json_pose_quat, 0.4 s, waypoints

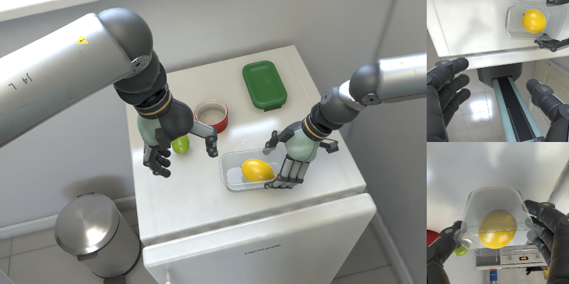R 555 -16 895, 3 55 -84, -100 6 0, 76, tips 0 -50 144, 23 39 147, 0 44 147, -23 47 147. L 515 168 1087, -7 -18 -98, -13 -97 18, 74, tips 0 47 145, 23 -45 147, 0 -45 147, -23 -45 146. Camera 129 144 1673, 57 -4 -82, -21 -97 -10
{"right": {"position": [0.555, -0.016, 0.895], "rotation": [0.207, -0.656, 0.698, 0.197], "gripper": 0.076, "thumb": [0.000, -0.050, 0.144], "index": [0.023, 0.039, 0.147], "middle": [0.000, 0.044, 0.147], "ring": [-0.023, 0.047, 0.147]}, "left": {"position": [0.515, 0.168, 1.087], "rotation": [0.090, 0.993, -0.070, -0.031], "gripper": 0.074, "thumb": [0.000, 0.047, 0.145], "index": [0.023, -0.045, 0.147], "middle": [0.000, -0.045, 0.147], "ring": [-0.023, -0.045, 0.146]}}

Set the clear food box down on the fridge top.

{"right": {"rotation": [0.208, -0.656, 0.698, 0.198], "gripper": 0.079, "thumb": [0.000, -0.051, 0.144], "index": [0.023, 0.041, 0.147], "middle": [0.000, 0.046, 0.147], "ring": [-0.023, 0.049, 0.147]}, "left": {"position": [0.515, 0.167, 1.087], "index": [0.023, -0.045, 0.146], "middle": [0.000, -0.046, 0.146]}}
